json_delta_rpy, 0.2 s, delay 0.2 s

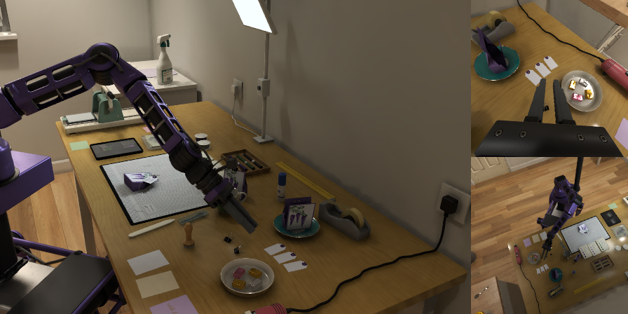R 734 106 89, 74 -5 -67, -2 -100 6, 15. Camera 976 -808 710, -27 87 -41, 95 30 1

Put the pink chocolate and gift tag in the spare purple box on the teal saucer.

{"arm": {"position": {"x": -13.4, "y": -29.4, "z": -9.2}, "rotation": {"roll": 1.2, "pitch": 0.9, "yaw": -6.2}}}
